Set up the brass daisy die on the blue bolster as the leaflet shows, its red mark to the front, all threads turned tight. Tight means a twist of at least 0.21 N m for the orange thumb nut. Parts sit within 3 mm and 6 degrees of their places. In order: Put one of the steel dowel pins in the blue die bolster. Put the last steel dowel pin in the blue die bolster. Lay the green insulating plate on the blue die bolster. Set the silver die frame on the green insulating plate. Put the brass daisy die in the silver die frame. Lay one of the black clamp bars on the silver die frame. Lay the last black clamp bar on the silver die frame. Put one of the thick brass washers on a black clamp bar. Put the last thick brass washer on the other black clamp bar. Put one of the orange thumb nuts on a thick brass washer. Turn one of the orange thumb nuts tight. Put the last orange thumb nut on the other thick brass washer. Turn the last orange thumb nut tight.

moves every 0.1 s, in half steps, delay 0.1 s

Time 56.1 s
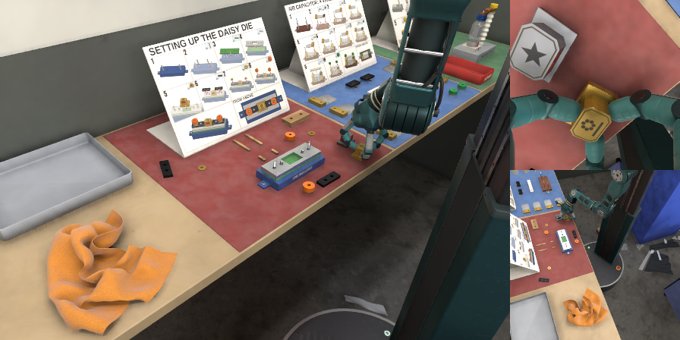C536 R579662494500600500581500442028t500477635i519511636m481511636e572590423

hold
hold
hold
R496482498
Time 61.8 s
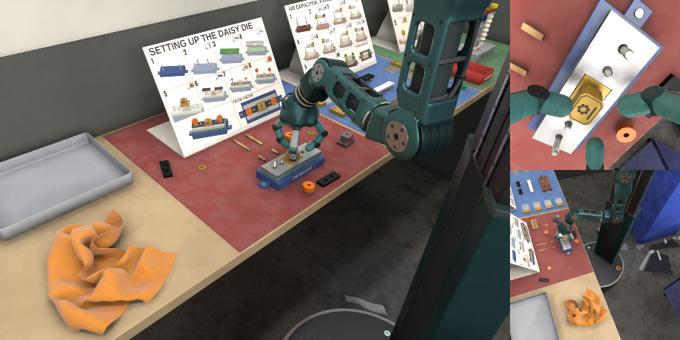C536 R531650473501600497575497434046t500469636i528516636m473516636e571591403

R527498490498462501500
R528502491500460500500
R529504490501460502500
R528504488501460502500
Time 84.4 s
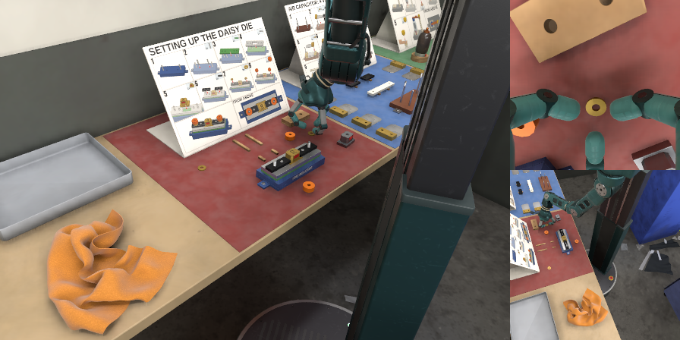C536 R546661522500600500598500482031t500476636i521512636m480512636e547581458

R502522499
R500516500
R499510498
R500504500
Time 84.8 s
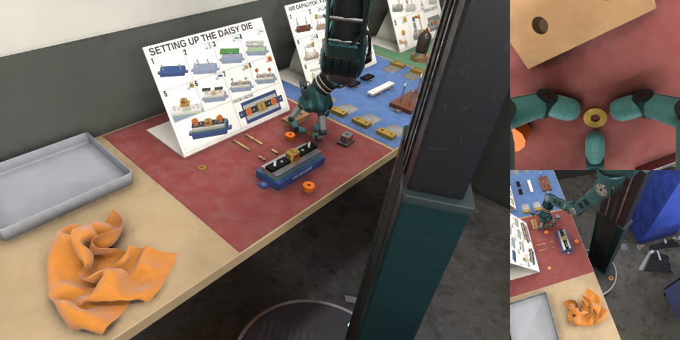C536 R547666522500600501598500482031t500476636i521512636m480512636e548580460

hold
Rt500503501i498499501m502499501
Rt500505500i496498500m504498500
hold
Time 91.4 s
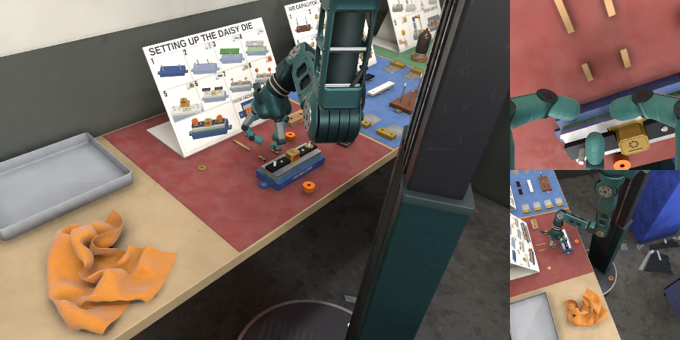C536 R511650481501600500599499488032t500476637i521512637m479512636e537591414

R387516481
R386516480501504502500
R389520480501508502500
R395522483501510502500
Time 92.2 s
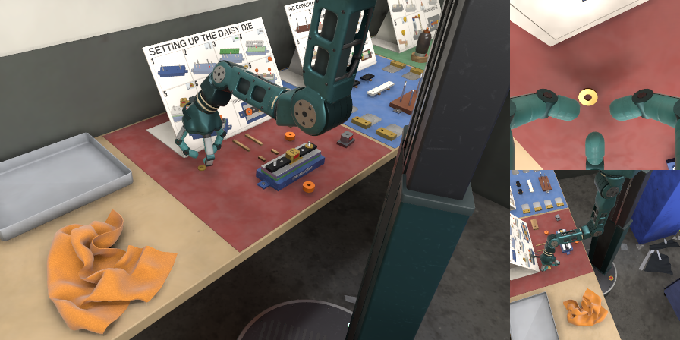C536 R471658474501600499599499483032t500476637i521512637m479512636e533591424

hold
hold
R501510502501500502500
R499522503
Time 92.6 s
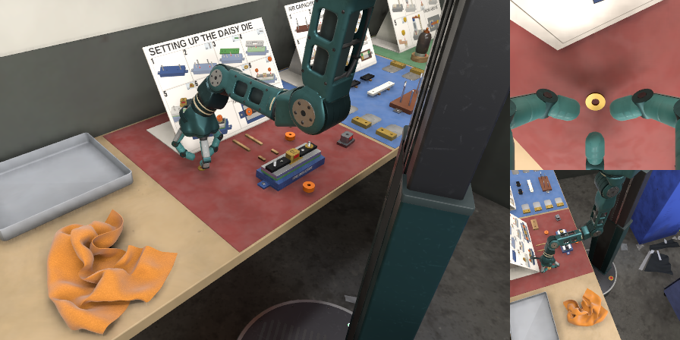C536 R470659474500600499598500482032t500476637i521512637m479512636e532591424

R501528502
R500528500
R500524500
R500518500
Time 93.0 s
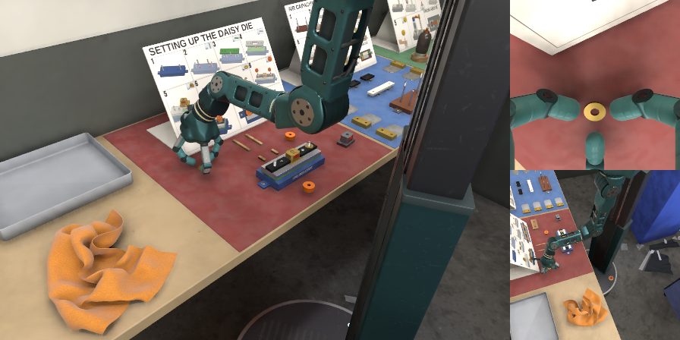C536 R470663474500600500598500482032t500476637i521512637m479512636e532591425

hold
hold
R500504500t500503500i498499500m502499500
Rt500506500i496498500m504498500
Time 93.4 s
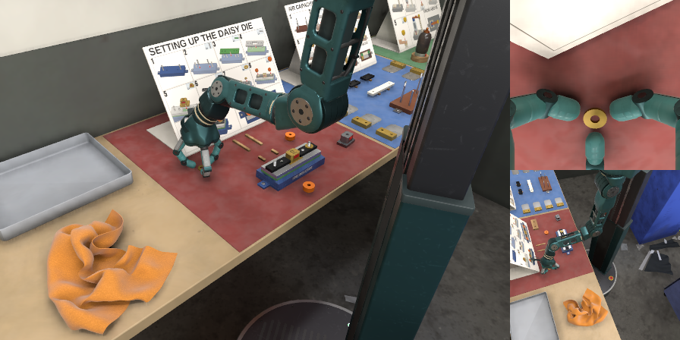C536 R469666474499600500598501482032t500476636i521512636m479512636e531591425

hold
Ri496498500m504498500
Rt500503501i496498501m504498501
Ri496498501m504498501
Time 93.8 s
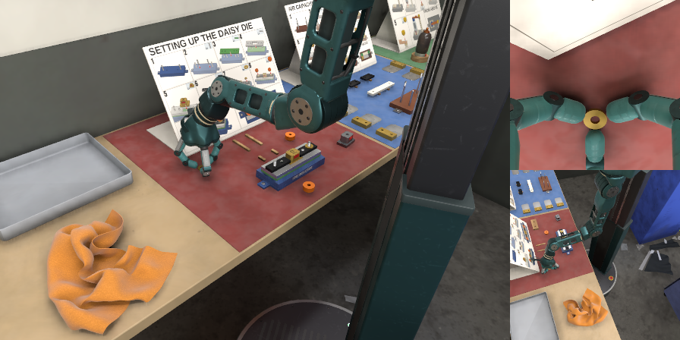C536 R469666474499600500598501482023t500481636i518510636m482510636e531591425

Rt500503500i496498500m504498500
Rt500504500i496497500m504497500
Rt500504500i499500500m501500500
Rt500500499i498499499m502499499
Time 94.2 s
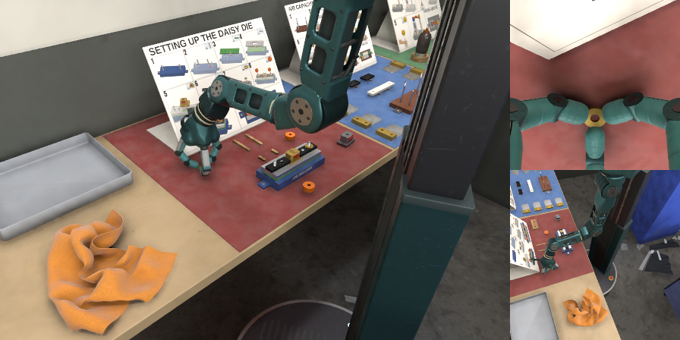C536 R469666474499600500598501482016t500484637i514508637m485509637e531591425

Rt500502497i495497496m505497496
Ri495497497m505497497
Rt500502499
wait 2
R503490498500498500500
R512474497500494500500
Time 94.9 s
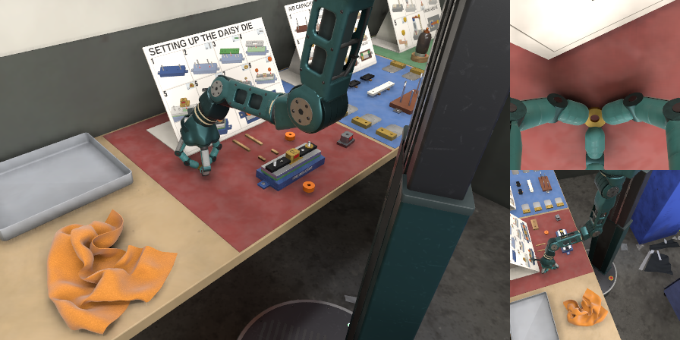C536 R469666474499600500598501482016t500484636i514508636m485508636e531591425

R533464492500484500500
R556462487500472500500t500503498i495497496m506497496
R571466484500466500500i494497496
R577468482500464500500t500504497i493496495m507496495
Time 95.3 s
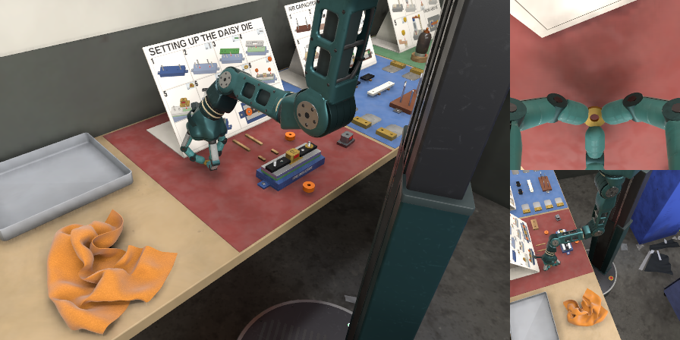C536 R476660473499600500600501493016t500484636i514508636m486508636e535591421

R580472483499464498500m508496495
R584470482499464498500t500505497i492495494m508495494
R590470481499464498500m509495494
R595470480501464497500
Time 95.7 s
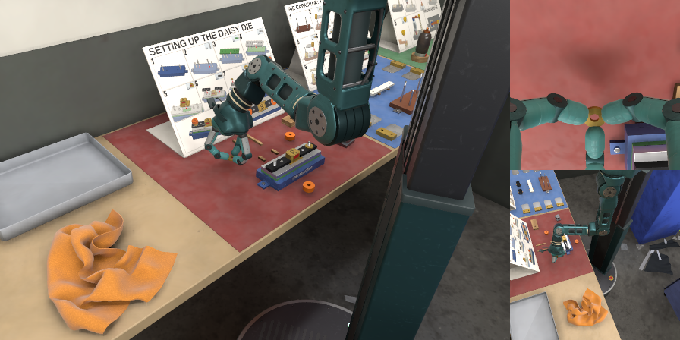C536 R492653469499600500598501518016t500484636i514508636m486508636e539591413

R593472481501470497500
R588478480499476498500
R567494485498482497500
R544508490498490497500
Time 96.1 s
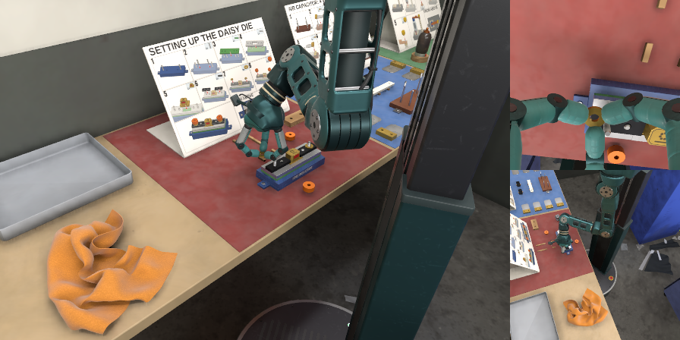C536 R511647465498600501592502539016t500484636i514508636m486508636e538590406

R522510497
R507504500499498498500
hold
R500500500
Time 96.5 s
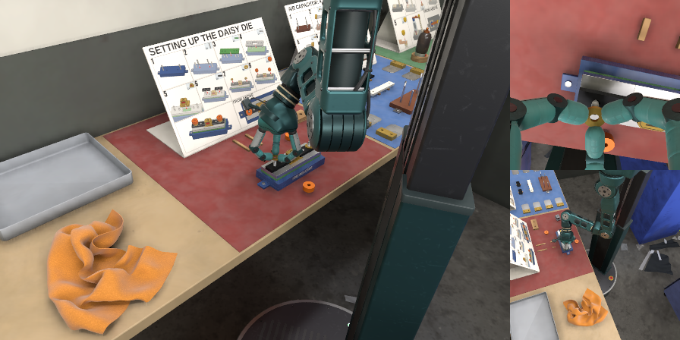C536 R516649464499600500590501543016t500484636i514508636m486508636e537590406

hold
R501502502501502497500
R501504502
R501508502
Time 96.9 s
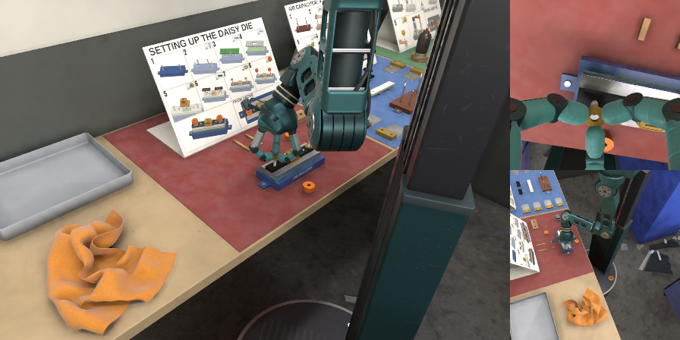C536 R517649464500600500590500543016t500484636i514508636m486508636e537590406

R500510500502500499500
R500510500
R502510499
R500510500
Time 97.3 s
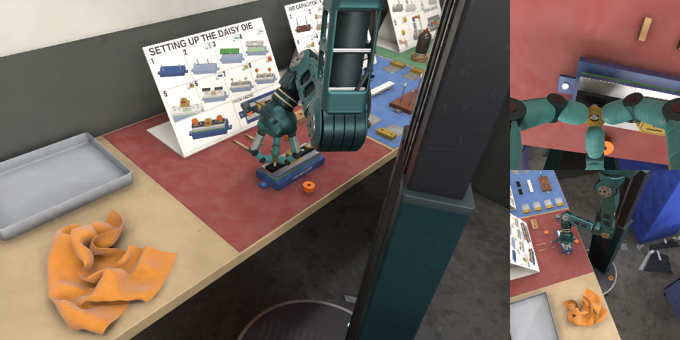C536 R517650464501600501590499543016t500484636i514508636m486508636e537590406

R500510500
R500510500
R500512500
R500512500
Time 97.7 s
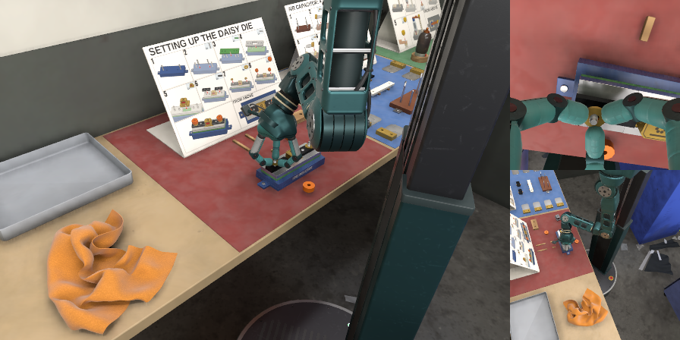C536 R517653464501600501590499543016t500484636i514508636m486508636e537590406

R500510500
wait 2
Rt500504498i493496495m507496495
Rt500501500i498499499m502499499
Rt500499500i501500500m499500500
Rt500498500i501501500m499501500
Rt500497500i502501500m498501500
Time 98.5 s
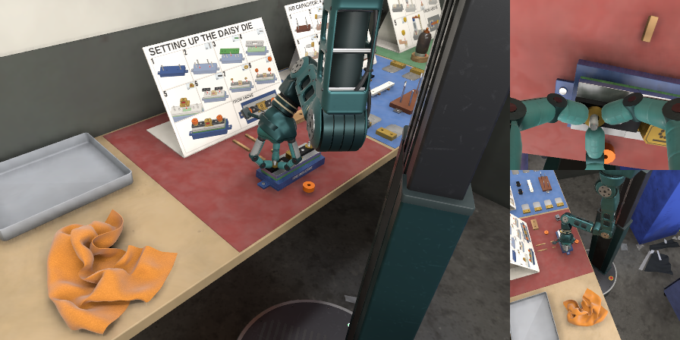C536 R517654464501600501590499543016t500484636i514508636m485508636e537590406

Rt500497500i503502500m497502500
Rt500496500i504502500m497502500
hold
R500498500
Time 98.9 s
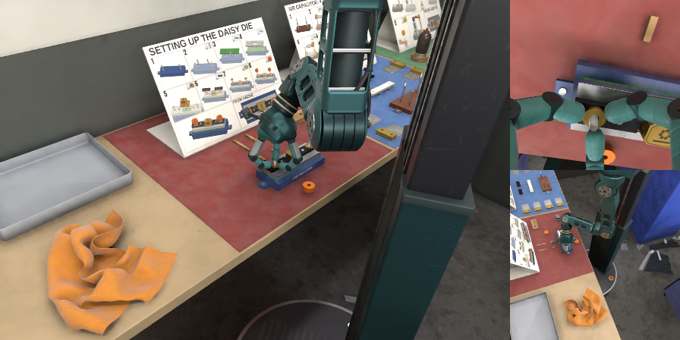C536 R517654464501600501590499543022t500480636i517510636m483510636e537590406

R500486500
R502472506t500497500i502501500m498501500
R508466531500504500500t500492500i507504500m493504500
R517472561500508500500
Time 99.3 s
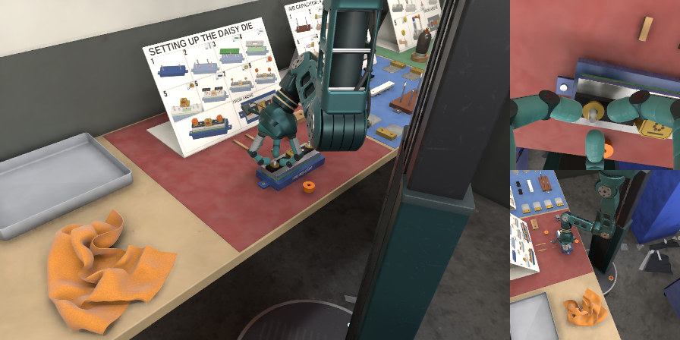C536 R517651465501600501590499543028t500477636i519511636m481511636e537590406

R522486584500508500500t500496500
R525500596497506499500t500499500
R528510599t500500501
R528514599t500500501
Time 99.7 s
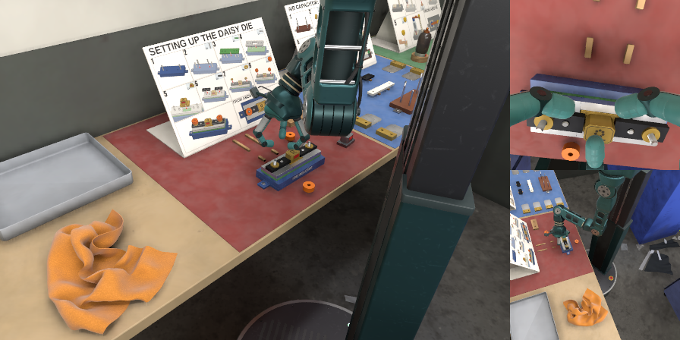C536 R522649482500600500592500538041t500471636i525514636m475514636e536591420

R528516597502498499500
R525516596502496499500
R524520590502494499500
R521522579502492499500
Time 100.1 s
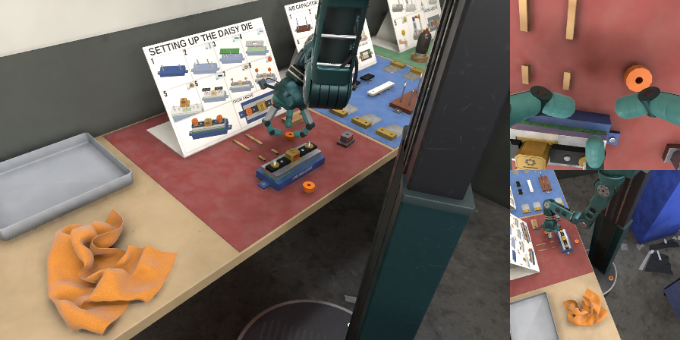C536 R526652499501600500592499539041t500471637i525515636m475514636e538588441

R516524557
R510522534
R504514514501498502500
hold
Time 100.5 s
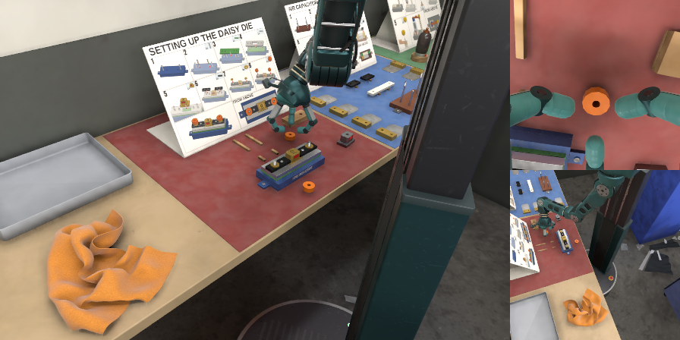C536 R530657513501600500590499543041t500471637i525515636m475514636e539583456

R500500500
hold
hold
R498512501
R497522499
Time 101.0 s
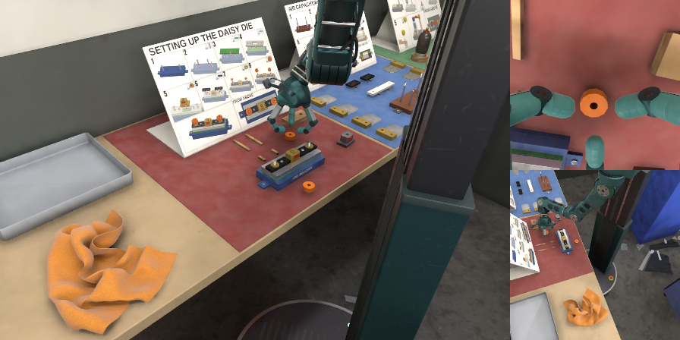C536 R530657513500600500590499543041t500471637i525515636m475514636e540583457

R497530499
R497530499
R500526500
R500518500
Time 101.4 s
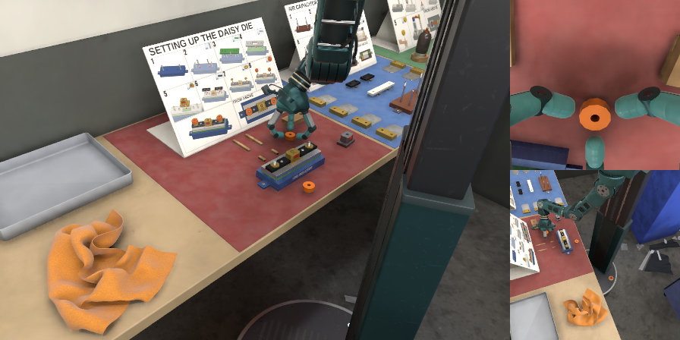C536 R530663513500600500590500543041t500471637i525515636m475514636e540582459

R500510500
hold
R500500500
Rt500503500i498499500m502499500
Rt500509500i493496500m507496500
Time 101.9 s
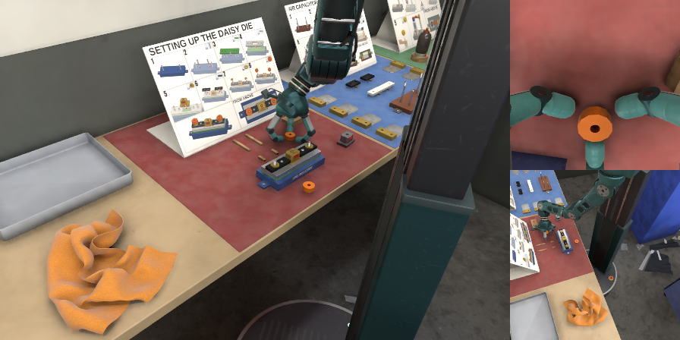C536 R530665513500600500590499543041t500471637i525515636m475515636e540581460

Rt500512500i490494500m510494500
Rt500504500i495497500m505497500
Rt500499498i498499498m502499498
Rt500501497i496498496m505497496
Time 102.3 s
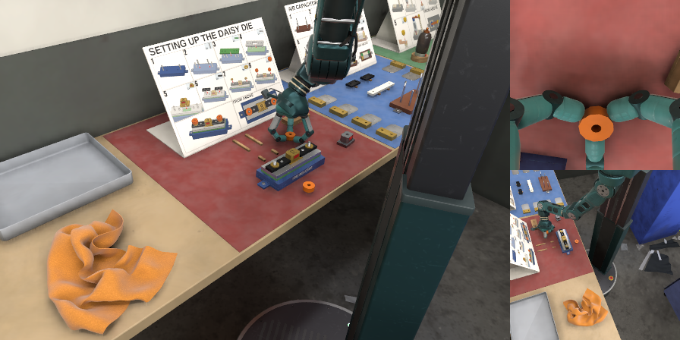C536 R530665513500600500590500543025t500480637i519511637m481511637e540581460

Rt500504496i493496495m507496494
hold
Rt500505498i493496497m508495496
hold
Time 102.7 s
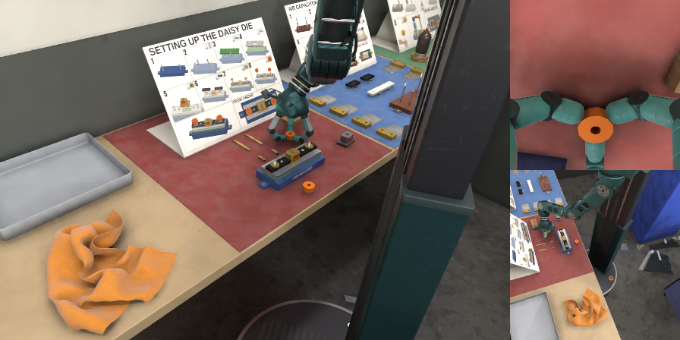C536 R530665513500600500590499543024t500480634i517510635m482510635e540581460

Rt500504499
R500498500i493496496
R500486500
R500470500
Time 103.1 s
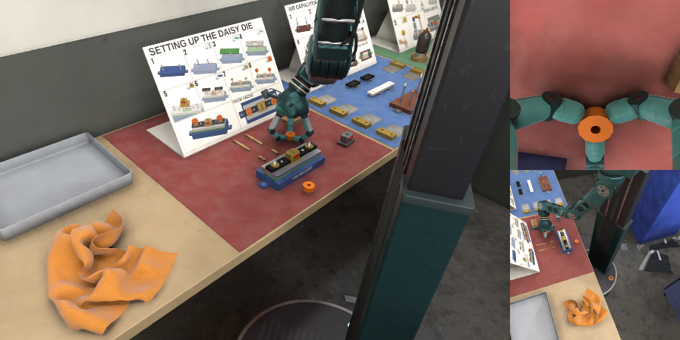C536 R530665513500600500590499543024t500480635i517510635m482510636e540581460

R500450500
R499438498
R500442500
R499458498
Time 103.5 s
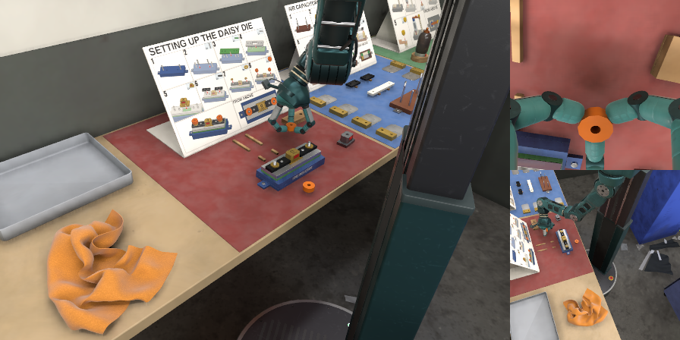C536 R530656513500600501590499543024t500480635i517510635m482510636e539583456

R500476500
hold
hold
hold
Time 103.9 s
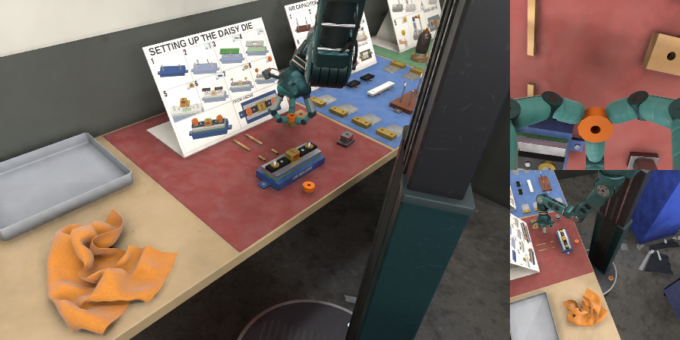C536 R530650513500600500590499543024t500480635i517510635m482510636e539583455

B497500500
B488500500
B475500500
B462500500
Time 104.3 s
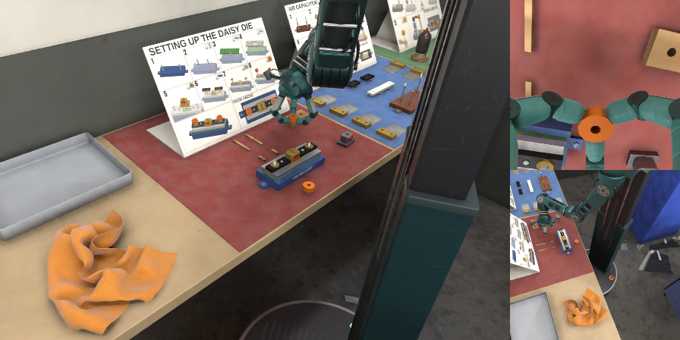C536 R532650512501600500590499543024t500480635i517510635m482510636e541583455

B451500500
B442500500
B436500500
B433500500
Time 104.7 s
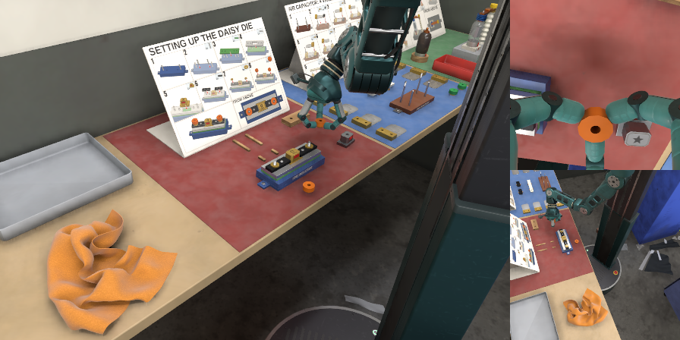C536 R553650506500600500590499543024t500480635i517510635m482510636e559583449

B433500500
B436500499
B442500499
B451500499
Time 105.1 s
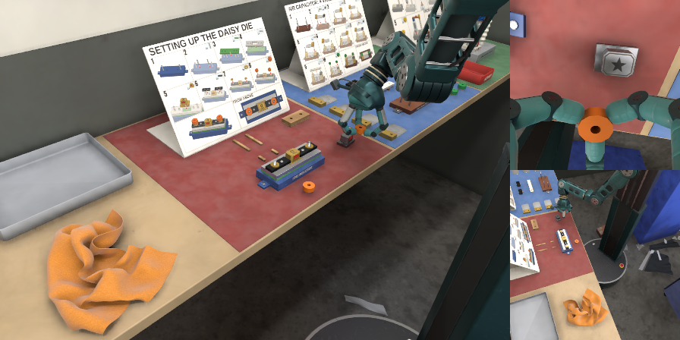C536 R576650499500600500590500543024t500480635i517510635m482510636e585583442

B462500500
B475500500
hold
R494502502499500498500
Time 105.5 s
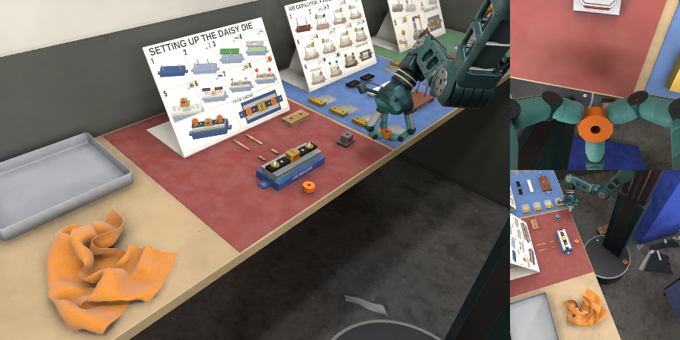C536 R592650494500600501590500543024t500480635i517510635m482510636e601583437

hold
hold
hold
hold
